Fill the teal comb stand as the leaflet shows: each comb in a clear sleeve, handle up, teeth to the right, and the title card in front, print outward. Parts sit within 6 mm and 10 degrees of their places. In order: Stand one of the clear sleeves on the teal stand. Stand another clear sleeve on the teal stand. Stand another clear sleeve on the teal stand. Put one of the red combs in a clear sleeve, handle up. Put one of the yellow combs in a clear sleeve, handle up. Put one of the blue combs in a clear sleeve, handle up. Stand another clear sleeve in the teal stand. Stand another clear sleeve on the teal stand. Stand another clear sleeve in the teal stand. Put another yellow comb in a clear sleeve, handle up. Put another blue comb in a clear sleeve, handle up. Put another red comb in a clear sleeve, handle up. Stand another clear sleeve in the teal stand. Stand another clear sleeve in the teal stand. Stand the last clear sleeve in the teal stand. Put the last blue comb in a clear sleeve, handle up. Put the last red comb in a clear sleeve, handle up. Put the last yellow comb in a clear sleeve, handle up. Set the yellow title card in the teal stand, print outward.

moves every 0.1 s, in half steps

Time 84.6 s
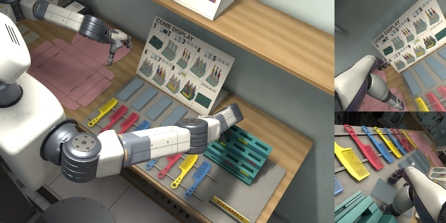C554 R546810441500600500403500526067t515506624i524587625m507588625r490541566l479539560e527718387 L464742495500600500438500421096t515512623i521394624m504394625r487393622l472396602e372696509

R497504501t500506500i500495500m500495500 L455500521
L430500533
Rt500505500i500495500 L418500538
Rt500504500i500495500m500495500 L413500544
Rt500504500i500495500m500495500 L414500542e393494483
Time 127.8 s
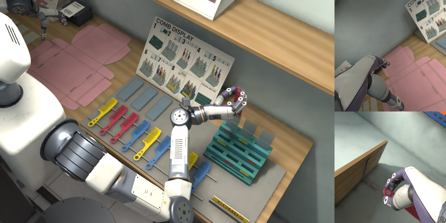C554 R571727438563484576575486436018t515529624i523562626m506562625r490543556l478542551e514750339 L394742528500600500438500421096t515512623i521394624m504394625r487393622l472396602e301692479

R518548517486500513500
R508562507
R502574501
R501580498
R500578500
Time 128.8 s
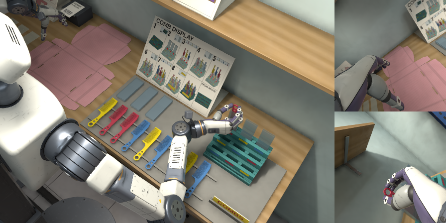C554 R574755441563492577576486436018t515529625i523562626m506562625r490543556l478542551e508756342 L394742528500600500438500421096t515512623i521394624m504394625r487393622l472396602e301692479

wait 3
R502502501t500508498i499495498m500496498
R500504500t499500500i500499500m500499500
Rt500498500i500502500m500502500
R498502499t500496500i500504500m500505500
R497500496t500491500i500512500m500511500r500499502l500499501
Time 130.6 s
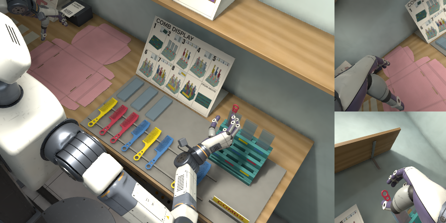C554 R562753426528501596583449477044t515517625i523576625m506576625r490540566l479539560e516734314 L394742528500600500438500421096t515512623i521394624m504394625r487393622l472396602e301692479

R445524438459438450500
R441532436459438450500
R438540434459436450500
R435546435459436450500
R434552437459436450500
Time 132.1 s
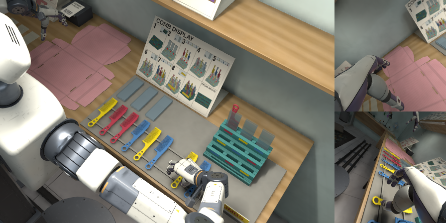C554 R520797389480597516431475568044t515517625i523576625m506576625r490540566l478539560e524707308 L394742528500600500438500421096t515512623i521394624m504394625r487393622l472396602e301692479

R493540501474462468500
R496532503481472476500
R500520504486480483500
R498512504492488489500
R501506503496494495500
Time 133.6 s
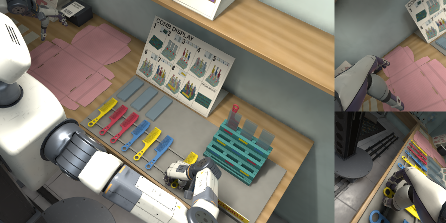C554 R519809388498600497415500552025t515527625i523567625m506567625r490540566l478539560e525717315 L394742528500600500438500421096t515512623i521394624m504394625r487393622l472396602e301692479

Rt500505500i500495500m501495500
Rt500505500i500495500m500495500
Rt500504499i500498499m500498499
Rt501510497i499496498m499496498r500500498l500500499
Rt501516495i499494498m500494497r500500497l501500497
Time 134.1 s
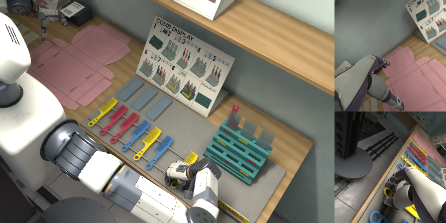C554 R519809388498600497415500552020t515529625i524564625m506563625r490540566l478539560e525717315 L394742528500600500438500421096t515512623i521394624m504394625r487393622l472396602e301692479

Rt501517495i499492498m500493497
Ri499491498m500492497r500500497l501501497
R499490502r500500497
R500482500l500500498
R499476497505506507500r500500497l500500498
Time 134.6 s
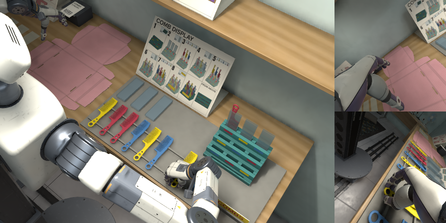C554 R519808388498600497415500552018t515530625i524563626m507563625r490540561l479540555e525716315 L394742528500600500438500421096t515512623i521394624m504394625r487393622l472396602e301692479

R501474494512514516500
R505464491521522528500t502516495r500501497l500501498
R508452489528528536500
R517434489535536544500r500501498l500501498
R524422493540542549500
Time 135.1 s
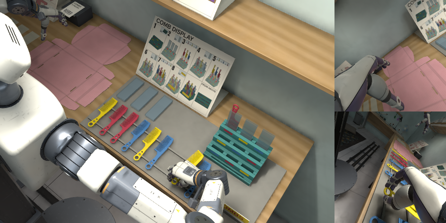C554 R520797387476595518429470564018t515530624i524563626m507563625r490541558l478541552e524709309 L394742528500600500438500421096t515512623i521394624m504394625r487393622l472396602e301692479

R537410499543546551500
R546406504543546551500r500501499l500501499
R553400508544544553500
R558398511544544553500
R561396517544546553500
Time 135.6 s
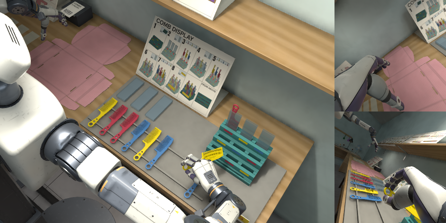C554 R530773390455565561478426563018t515530624i524563626m507563625r490542556l478542551e522703305 L394742528500600500438500421096t515512623i521394624m504394625r487393622l472396602e301692479

R566396522546546554500
R566396524546546554500
R569400528546544554500
R569404533544544553500
R570408535546546554500
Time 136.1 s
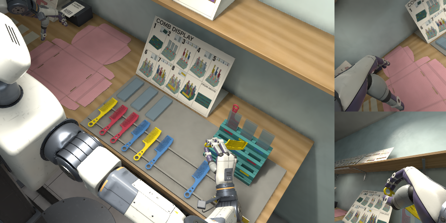C554 R547746397466518592534411530018t515530624i524563626m507563625r490542556l478542551e522703305 L394742528500600500438500421096t515512623i521394624m504394625r487393622l472396602e301692479

R568414539545546556500
R564424541545546556500
R562432545546546554500e502534513
R559442546544544553500e502552522
R555454550544544553500e500572530
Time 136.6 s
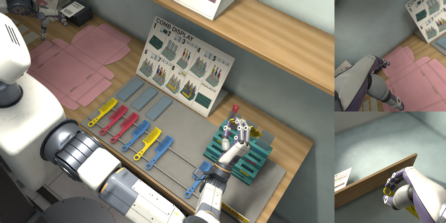C554 R565726407506475597572434479018t515530624i524563626m507563625r490542556l478542551e522709307 L394742528500600500438500421096t515512623i521394624m504394625r487393622l472396602e301692479

R549466549544544553500e496590541
R541480547540542549500e496596554
R530488541534536543500
R520498534527528535500
R514502525521520525500
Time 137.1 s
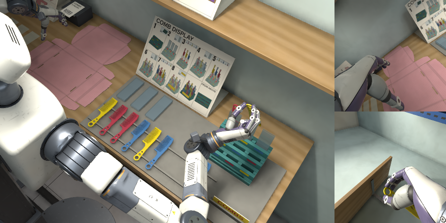C554 R576720417547458577576476440018t515530624i524563626m507563625r490542556l478542551e521730319 L394742528500600500438500421096t515512623i521394624m504394625r487393622l472396602e301692479

R509506516514514517500
R506502510510510510500
hold
hold
R500500500
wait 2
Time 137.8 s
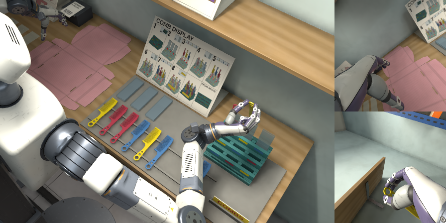C554 R578721419556457570573487433018t515530624i524563626m507563625r490542556l478542551e520736325 L394742528500600500438500421096t515512623i521394624m504394625r487393622l472396602e301692479

R495504504
R492508507
R491512504
R495514502
R498514499
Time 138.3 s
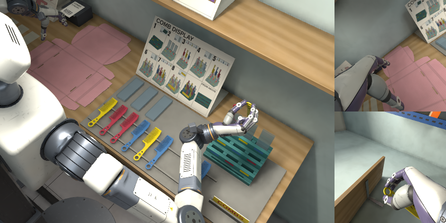C554 R576723420556457570573487433018t515530624i524563626m507563625r490542556l478542551e519738325 L394742528500600500438500421096t515512623i521394624m504394625r487393622l472396602e301692479

R501514498
R502512501498500504500
R503510504495500504500
hold
R502502501
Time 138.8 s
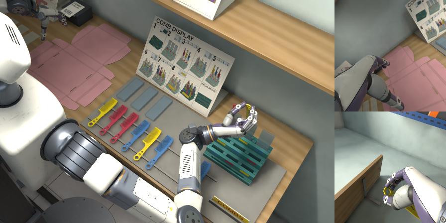C554 R576726420557459571574487434018t515530624i524563626m507563625r490542556l478542551e519738325 L394742528500600500438500421096t515512623i521394624m504394625r487393622l472396602e301692479

hold
hold
R512496511491502509500
R526494523481502519500
R537496533474502527500
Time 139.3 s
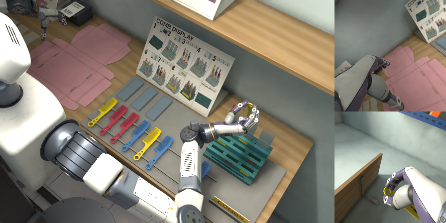C554 R579726422560466573574487434018t516530624i524563626m507563625r490542556l478542551e520737326 L394742528500600500438500421096t515512623i521394624m504394625r487393622l472396602e301692479

R537506536471500528500
R536520535472500526500
R534532530477500522500
R522548519486500513500e505504516
R510562507e496512512
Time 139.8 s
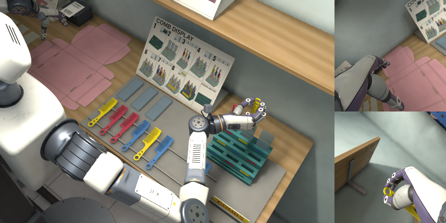C554 R587732430564492577576489436018t516530624i524563626m507563625r490542556l478542551e522736330 L394742528500600500438500421096t515512623i521394624m504394625r487393622l472396602e301692479

R502574501
R500578500
R502580501499500502500
R501572503
R502558501
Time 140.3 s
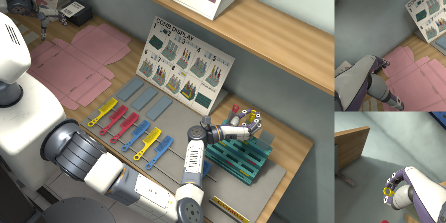C554 R588750430564494577576489436018t516530624i524563626m507563625r490542556l478542551e519742333 L394742528500600500438500421096t515512623i521394624m504394625r487393622l472396602e301692479

R500542500
R500520500
Rt500515496i498491497r500501499
R500502500
hold
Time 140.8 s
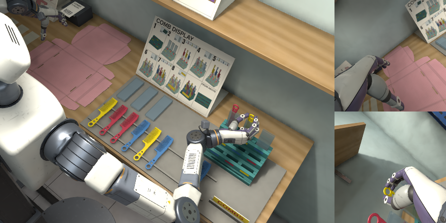C554 R588755430564494577576489436018t515530625i524563626m507563625r490543556l478542551e517745334 L394742528500600500438500421096t515512623i521394624m504394625r487393622l472396602e301692479

hold
Rt500508498i499496499m500496499
R501504498t500501500i501500500m500500501
Rt500498500i500502500m500502500
R501502498t500496500i500504500m500504500
R497500496t499490499i500510499m500510499r500499502l500499501
